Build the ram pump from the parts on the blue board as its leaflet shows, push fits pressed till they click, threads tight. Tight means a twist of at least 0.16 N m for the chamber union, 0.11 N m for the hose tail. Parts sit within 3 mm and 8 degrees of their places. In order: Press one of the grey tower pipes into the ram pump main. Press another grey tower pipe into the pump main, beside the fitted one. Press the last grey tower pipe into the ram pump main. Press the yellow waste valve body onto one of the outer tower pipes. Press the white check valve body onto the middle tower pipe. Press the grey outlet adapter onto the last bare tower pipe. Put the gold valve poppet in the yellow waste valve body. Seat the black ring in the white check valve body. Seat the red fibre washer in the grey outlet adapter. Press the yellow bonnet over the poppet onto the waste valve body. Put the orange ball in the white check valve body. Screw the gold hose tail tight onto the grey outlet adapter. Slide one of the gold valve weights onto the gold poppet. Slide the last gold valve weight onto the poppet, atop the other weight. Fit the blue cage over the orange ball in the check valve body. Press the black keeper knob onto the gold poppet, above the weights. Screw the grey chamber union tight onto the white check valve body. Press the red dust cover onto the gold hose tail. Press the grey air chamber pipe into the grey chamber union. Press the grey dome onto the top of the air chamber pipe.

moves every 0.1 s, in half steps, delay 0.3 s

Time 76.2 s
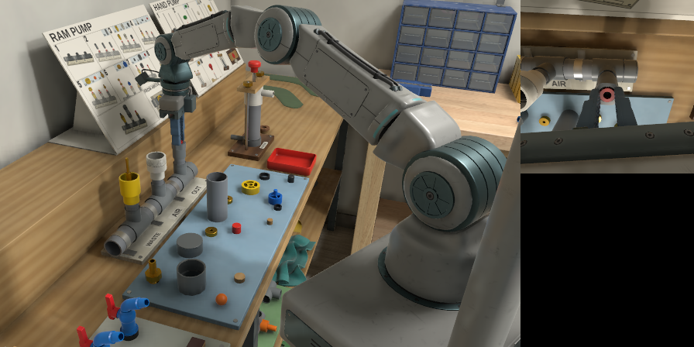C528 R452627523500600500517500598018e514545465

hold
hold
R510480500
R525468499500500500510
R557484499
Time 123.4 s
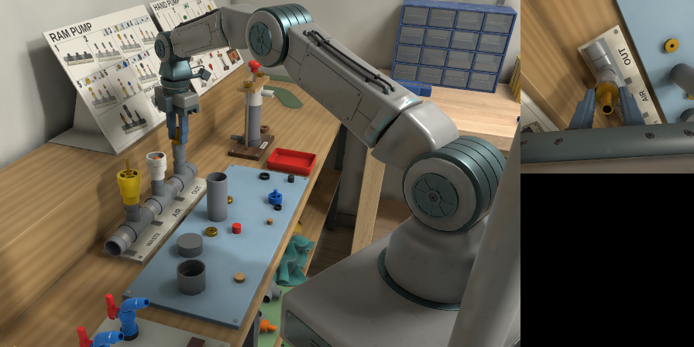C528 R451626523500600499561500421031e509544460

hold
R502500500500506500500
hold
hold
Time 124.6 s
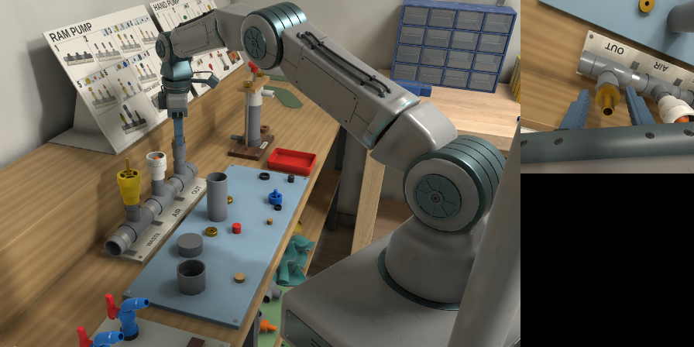C528 R452625523500600500517500401046e508544459

R510432480500412500500
R519446465500410500500
R524468448500410500500
R530492437500408498500
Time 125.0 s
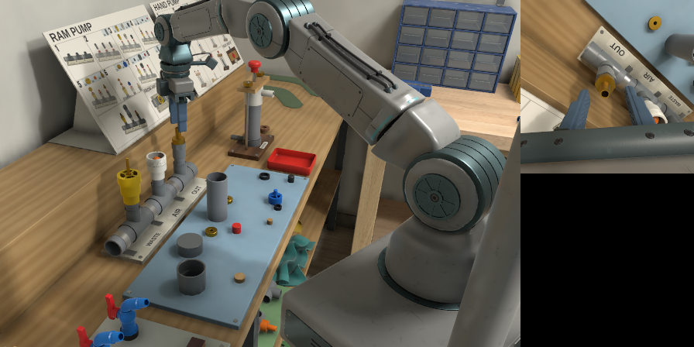C528 R453613521500600500561500420046e511536457

R533508431498408498500
R534514429498410500500e544442482
R534512429498410500500e548446485
R534512429500410500500
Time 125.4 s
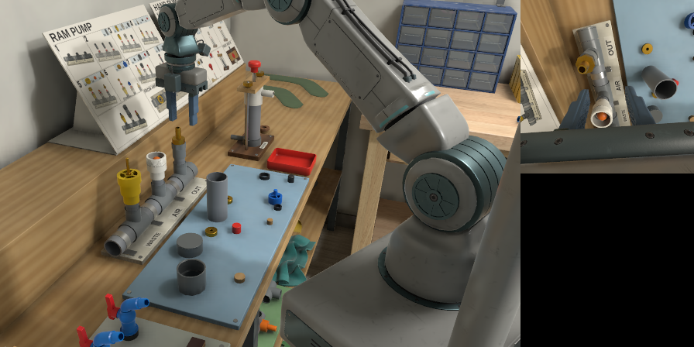C528 R458610509500600500596500473046e518521452

R534512429500408500500
R534514429500408500500
R533518433498410500500
R531526435498410498500
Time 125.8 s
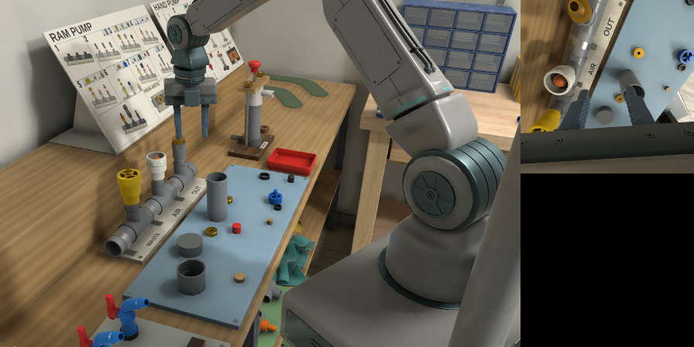C528 R465612495500600500594500535046e527511448

R528538440498410498500
R526550448500410500500
R522560457500410500500
R518568467500410500500
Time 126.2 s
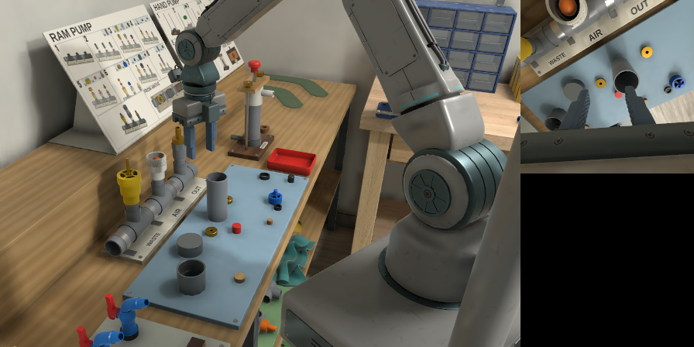C528 R472618482500600500554500584046e533506446

R511572474498410500500
R510576481498410500500e499542547
R507578487500408500500e497548550
R506578491500408500500
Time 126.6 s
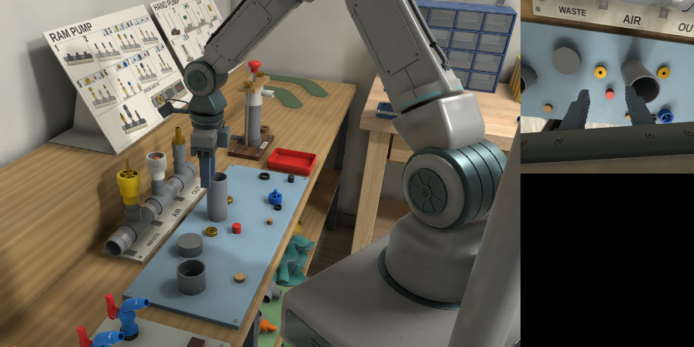C528 R476631474500600500493500600046e534510451

R503570494500420500500
R501560496500438500500
R500540498500460500500
R500520500500482500500
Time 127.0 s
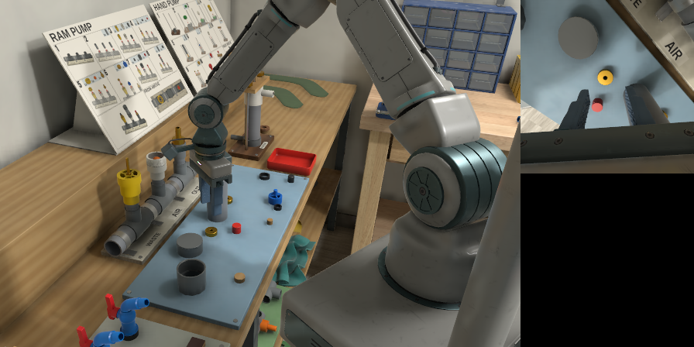C528 R477646472501600499436501577046e533520461

hold
hold
hold
R501518496
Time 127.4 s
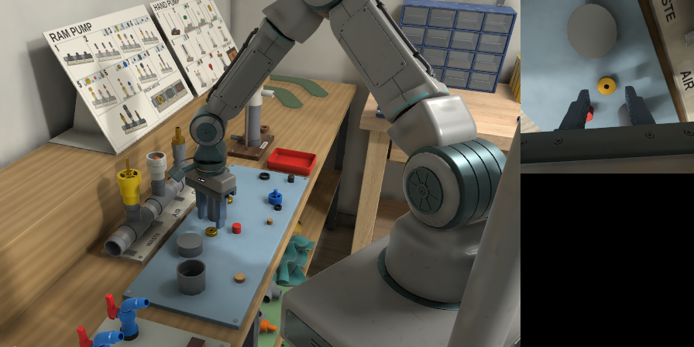C528 R477652472501600499423501564046e532524464

R501536494
R501540496
R500528500
R500512500
hold
